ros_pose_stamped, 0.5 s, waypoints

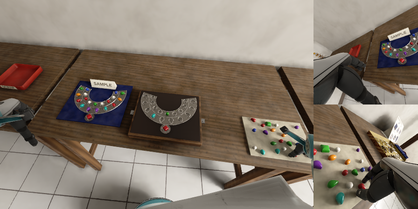R 206 -576 21, 0 -2 -100, 18 -98 2, 10, tips 15 29 125, 16 64 125, 6 43 74. L 412 302 199, 2 1 -100, -94 -34 -2, 96, tips 15 12 123, 21 -106 124, 4 -106 125. Base. Head -12 53. Camera 121 -15 593, 59 -13 -80, -21 -98 0
right_pose: {position: {x: 0.2057, y: -0.5758, z: 0.0212}, orientation: {x: 0.996, y: 0.089, z: 0.000, w: 0.008}}
right_gripper: {position: 0.0098}
right_thumb: {thumb_x: 0.0152, thumb_y: 0.0289, thumb_z: 0.1245}
right_index: {index_x: 0.0156, index_y: 0.0640, index_z: 0.1254}
right_middle: {middle_x: 0.0058, middle_y: 0.0435, middle_z: 0.0743}
left_pose: {position: {x: 0.4123, y: 0.3023, z: 0.1995}, orientation: {x: -0.818, y: 0.575, z: -0.004, w: 0.008}}
left_gripper: {position: 0.0960}
left_thumb: {thumb_x: 0.0152, thumb_y: 0.0120, thumb_z: 0.1231}
left_index: {index_x: 0.0212, index_y: -0.1057, index_z: 0.1242}
left_middle: {middle_x: 0.0041, middle_y: -0.1062, middle_z: 0.1253}
base: {forward: 0.0000, left: 0.0000, turn_left: 0.000}
head: {pan: -0.211, tilt: 0.925}

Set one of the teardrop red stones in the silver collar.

right_pose: {position: {x: 0.2056, y: -0.5758, z: 0.0203}, orientation: {x: 0.996, y: 0.089, z: 0.000, w: 0.008}}
right_gripper: {position: 0.0003}
right_thumb: {thumb_x: 0.0152, thumb_y: 0.0363, thumb_z: 0.1247}
right_index: {index_x: 0.0161, index_y: 0.0573, index_z: 0.1255}
right_middle: {middle_x: 0.0058, middle_y: 0.0433, middle_z: 0.0742}
left_pose: {position: {x: 0.4124, y: 0.3021, z: 0.1994}, orientation: {x: -0.818, y: 0.575, z: -0.004, w: 0.008}}
